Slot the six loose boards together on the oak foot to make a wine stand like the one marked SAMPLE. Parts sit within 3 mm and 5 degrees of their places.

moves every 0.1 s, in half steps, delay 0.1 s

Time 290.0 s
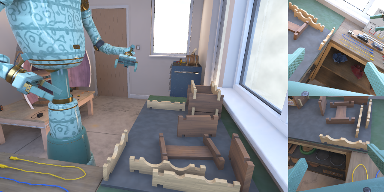C518 R423556403583554513522489403110e318507433 L474546513498536407402480494110e415514602

hold
R501500502
R511498509499494498500
R524494522493486495500
R538490536491478492500e525516495
R553484550487470490500e535522492
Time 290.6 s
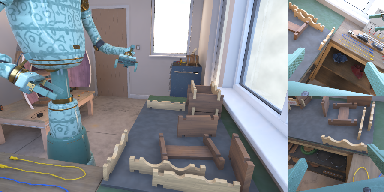C518 R426555407583552517529486405110e321509432 L474546513498536407402480494110e415514602

R564478564483462486500e544524487
R571472578476452481500e553524482
R575464589471444475500e563526478
R578454599466438469500e574526476
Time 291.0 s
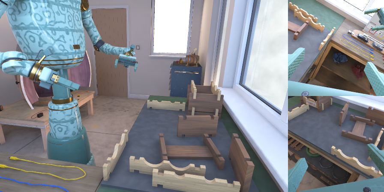C518 R441550422581546536554467422110e332515428 L474546513498536407402480494110e415514602

R576448606460434465500e585522473
R570442611455428459500e592516469
R559438613449420452500e601510467
R548438609444416446500
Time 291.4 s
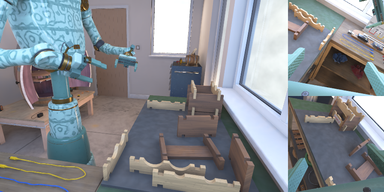C518 R457538445567541562567432472110e352519422 L474546513498536407402480494110e415514602

R537440602440414441500
R524446590439412437500
R513452578436408434500
R506460560433406433500e611458461
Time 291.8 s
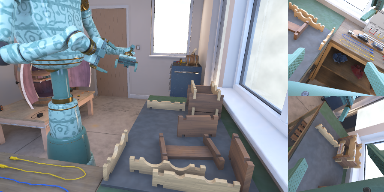C518 R465526467540549577523413543110e376516415 L474546513498536407402480494110e415514602

R503470537432406435500e605446461
R501476517431406437500e598438464
R503480497433406442500e592432467
R508482478432408447500e584424469
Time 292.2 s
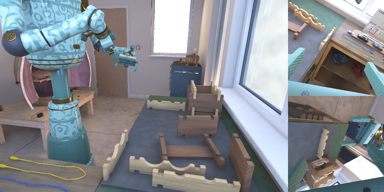C518 R466520474517574565444453568110e398503408 L474546513498536407402480494110e415514602

R513480460432410453500e573420472
R517478446432414460500e563418476
R520474436434420469500e553418476
R522468429435426476500e546418480
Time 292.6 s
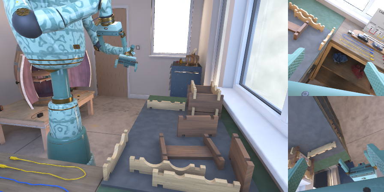C518 R470515464513594530403506523110e411485402 L474546513498536407402480494110e415514602

R523462428438432482500e535422483
R522458429443442488500e527426485
R521456432448450491500e521432488
R518458438452456496500e515440490
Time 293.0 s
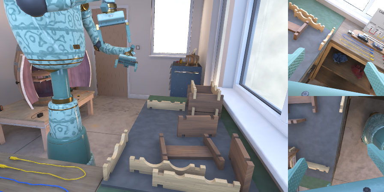C518 R475507449520598494407517469110e418469399 L474546513498536407402480494110e415514602

R514460446459464498500e510450494
R512464456466474500500e508454494
R510472465474480501500e505468496
R506478476483486501500e503478497
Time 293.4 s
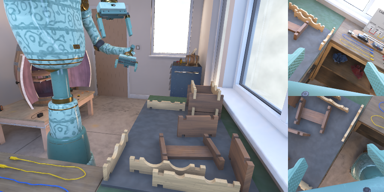C518 R478499437525593471418504443110e419460397 L474546513498536407402480494110e415514602

R502488487490492501500
R500496494
hold
hold
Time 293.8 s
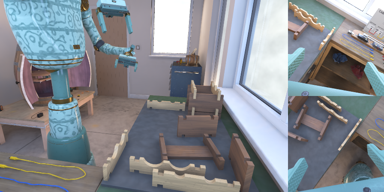C518 R479497435526591467421500438110e419458397 L474546513498536407402480494110e415514602

hold
R497510484500508500460 L490498516
R497522466500516500460 L480498535
R497526456501526502460 L471498556
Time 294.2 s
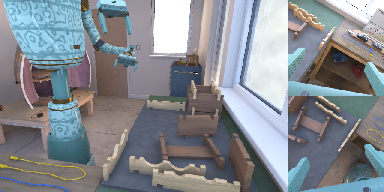C518 R479499431524591465418500443071e418460396 L473546517498536407402480494110e413513605

R494526455501534502478 L463500568
R495526457501538502500 L463500573
R497526456503538500500 L464500569
R497526456503538500500 L473498552
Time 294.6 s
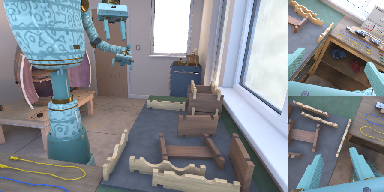C518 R478505421513592462405500467049e416460394 L465546532499536407402480494110e404508616

R494528455503538500500 L482500534
R494526455501538502500 L490500516500502500500
R497526456501538502500 Le495502497
R498526457502538499500
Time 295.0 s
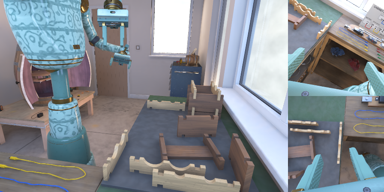C518 R477511411501592461400499496049e415461393 L462546537498536407402480494110e401506619

R496526459502534499500
R496524461502526499500
R497520466500516500500
R498512479500508500500 L498498501
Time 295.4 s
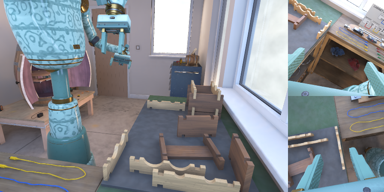C518 R476517403493593463401500516049e414462393 L462546537498536407402480495110e401506619

hold
hold
hold
hold
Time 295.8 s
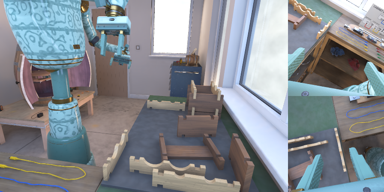C518 R476517402493593463402500517049e414463393 L462545537498536407402480495110e401506619

hold
R500500500 L499502498
R500506500e500510500 L500506500e505502506
R498514501e500516500 L500514500e510504512
R498522501e500520500 L500520500e512510514
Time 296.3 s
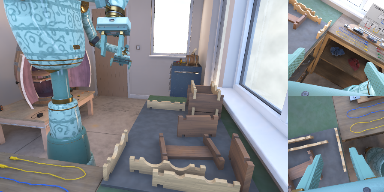C518 R476519402493593463402500517049e414465393 L462547537498536407402480495110e402507620

R500526500e502524499 L500528500e510518512
R500534500e502532499 L500536500e509526511
R500542500e500538500 L498542501e508530509
R500548500e500542500 L498546501e507534505
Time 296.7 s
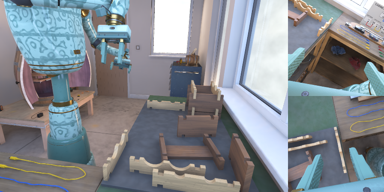C518 R476527402493593463402500517049e414471392 L462555537498536407402480494110e404512622

R498550501e500544500 L500550500e507536502
R498546501e500540500 L500546500e508536504
R500540500e500538497 L500538500e505534506
R500540500e500540497 L498540501e504536505
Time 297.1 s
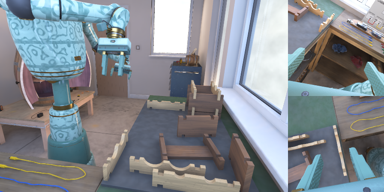C518 R476537402493593463402500517049e414480392 L463565537498536407402480495110e405520623

R497542500e500542497 L498542501e505538503
R499542498e500540497 L500542500e505538503
R500540500e502538499 L499538498e505536503
R500540500e502538499 L499540498e504536502
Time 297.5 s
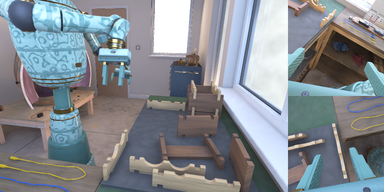C518 R476546402493593463402500517049e414489392 L462574537498536407402480495110e406528624

R500540500e502538499 L498540501e504536502
R499538498e500538497 L498540501e505536503
R500536500e500538497 L500538500e504536505
R500540500e500540497 L500540500e505538503
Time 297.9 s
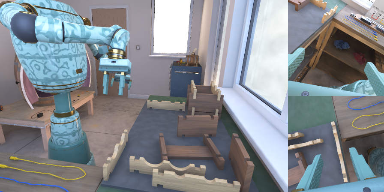C518 R476555402493593463402500517049e414498392 L462583537498536407402480494110e407536624

R500542500e502540496 L500542500e505538503
R498544501e502542496 L500542500e504538502
R498542501e502540496 L500540500e504538502
R499538498e502540496 L500538500e505536503
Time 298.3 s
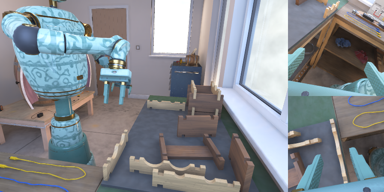C518 R476564402493593463402500517049e415507391 L463593537498536407402480494110e408544625

R499540498e502540496 L497540500e505536503
R500542500e502540496 L497540500e504538502
R500542500e503540497 L500542500e504538502
R498538501e502538496 L500540500e505536503
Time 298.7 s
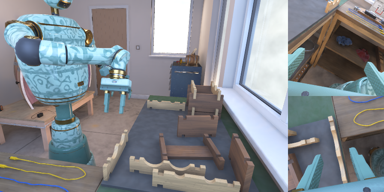C518 R476574402493593463402500517049e415515390 L462602537498536407402480495110e409552625

R498538501e503538495 L500538500e505536503
R500540500501500502500e505540496 L498540501e505536503
R500540500e505540496 L498540501498500501500e505536503
R500542500e503540495 L500542500e506538500
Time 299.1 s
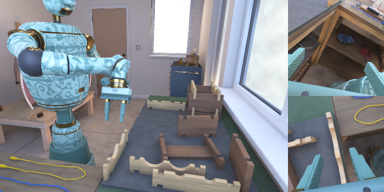C518 R476582402493593463402499517049e416524389 L462611537498536407402479494110e410560626

R500540500e502538493 L500540500e505536503
R499540498e502538493 L500540500e505536503
R497542500e502540493 L499542498e505536503
R498540501e503538495 L499538498e505534503
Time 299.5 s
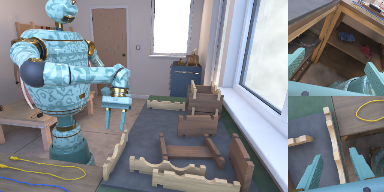C518 R476591402493593463402499517049e417533388 L462620537498536407402479494110e411568627

R500536500e505536493 L500536500e505532503
R500534500e505534493 L498536501e507532505
R498532501e504532492 L500532500e506530508
R498524501e504526492 L500524500e508524509
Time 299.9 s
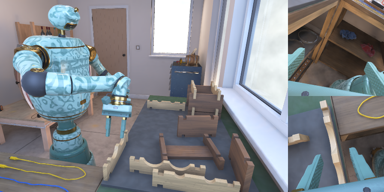C518 R476599402493593463401499517049e417540386 L462628537498536407402479494110e413575628

R499516498e503516495 L498516501e506514508
R500508500 L498510501e504506502
Le503502500
hold
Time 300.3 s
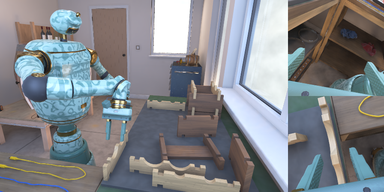C518 R476601402493593463402499517049e418542385 L462630537498536407402479495110e414577629

hold
hold
R497500500 L499500498
R500508500499500498500
R504526499
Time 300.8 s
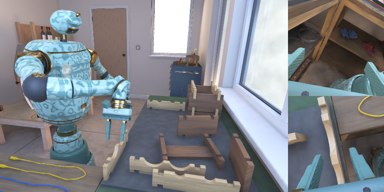C518 R476602402493593463402500517049e418543385 L462630537498535407402479494110e414577629

R509546498500498497500
R509560498
R504560499
R500546500
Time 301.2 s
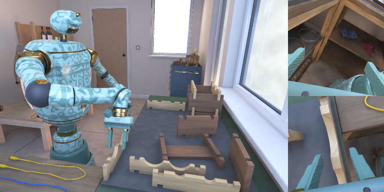C518 R478614402494593463401500517049e419549387 L462630537498536407402479494110e414577629

R500530500
R500514500
hold
hold
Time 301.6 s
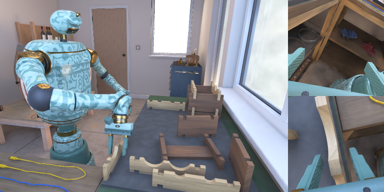C518 R478618402495593463401501516049e419552388 L462630537498536407402479494110e414577629

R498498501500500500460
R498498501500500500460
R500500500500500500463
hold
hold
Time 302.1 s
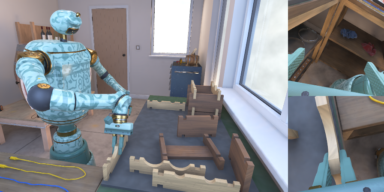C518 R478617402494593463401501516014e419552388 L462630537498536407402479494110e414577629

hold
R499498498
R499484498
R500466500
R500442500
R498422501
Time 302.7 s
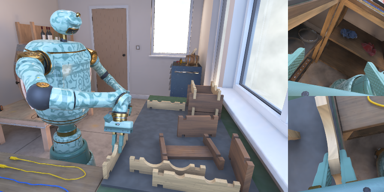C518 R478613402495593463401501516015e418548387 L462630537498535407402479494110e414577629

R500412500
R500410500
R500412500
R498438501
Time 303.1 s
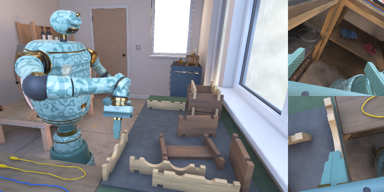C518 R478594402495593463401501516000e418537385 L462630537498535407402479494110e414577629

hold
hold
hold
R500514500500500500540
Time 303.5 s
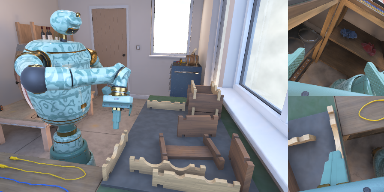C518 R478588402495593463401501516000e418535385 L462630537498535407402479494110e414577629

R499532498500500500540
R499550498500500500534
R499556498
R497548500501500502500
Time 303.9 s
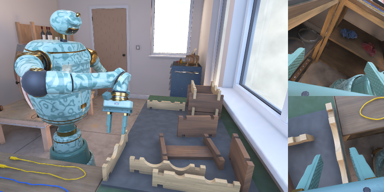C518 R478597402494593463401501517049e418541385 L462630537498536407402479494110e414577629

R498532501
R500516500
hold
hold
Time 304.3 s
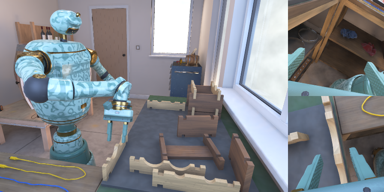C518 R478603402494593463401500517049e419543386 L462630537498536407402479494110e414577629

hold
hold
R498518501
R498538501
R499554498
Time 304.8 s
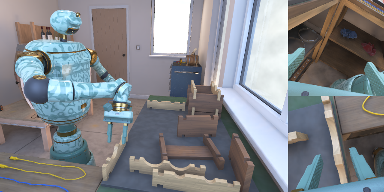C518 R478607402494593464401500517049e419546386 L462630537498536407402479494110e414577629

R499558498
R500548500
R501530502
R498514501
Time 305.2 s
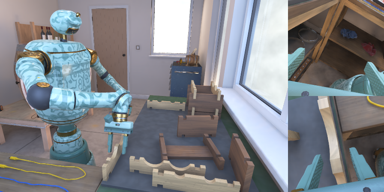C518 R478617402493593463401500517049e419551388 L462630537498536407402479494110e414577629

hold
hold
hold
R500500500500500500460
R500500500500500500460
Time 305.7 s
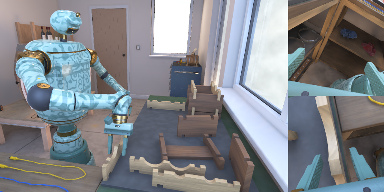C518 R478617402494593463401500517049e418552388 L462630537498536407402479494110e414577629

R500498500500500500460
R500498500500500500484
hold
hold
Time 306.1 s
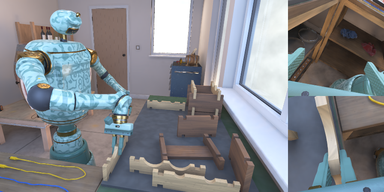C518 R478618402494593463401500517014e419552388 L462630537498536407402479494110e414577629

R498496501
R498480501
R499460498
R500436500
R500420500
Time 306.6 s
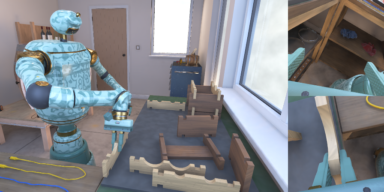C518 R478609402494593463401500516014e418547387 L462630537498536407402479494110e414577629

R500412500
R497410500
R497412500
R500418500
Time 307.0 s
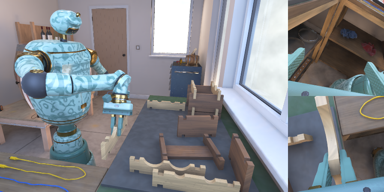C518 R478591402494593464401500516014e418536385 L462630537498535407402479494110e414577629

R500436500
R500458500
R500478500
hold
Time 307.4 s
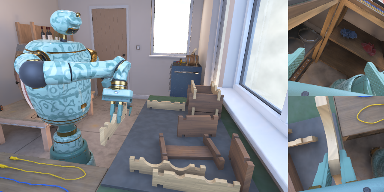C518 R478581402494593464401500517014e418530385 L462630537498535407402479494110e414577629

hold
hold
B501499502
B503498510
B506495520
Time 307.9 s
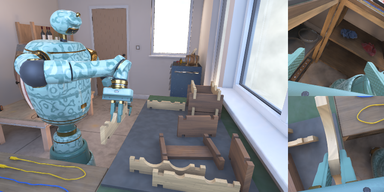C518 R479581402494593463401500515014e420530385 L462630537499536407402479493110e413577629

B509493530
B512491540
B515488549
B518486558
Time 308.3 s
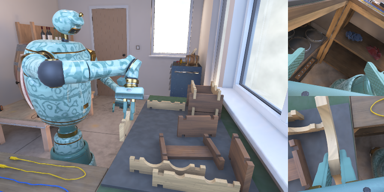C518 R496580411499593463400500504014e439530386 L463630543510535407404479482110e403577627

B520486564
B522484571
B523483574
B524482578
